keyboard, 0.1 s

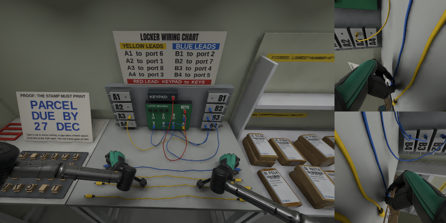R 319 597 311, 77 64 2, 2 -6 100, 2, tips 13 33 124, 16 57 126, 6 44 69, -10 41 62, -21 40 56. L -279 598 327, -77 63 6, -3 6 -100, 2, tips 14 -33 124, 16 -57 126, 7 -44 69, -9 -41 61, -21 -40 55. Base. Head 0 36. Camera 609, 0 63 78, 100 0 0

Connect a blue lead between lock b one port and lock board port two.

R> a1 r6 q1 x2 L> d1 r6 e1 x2
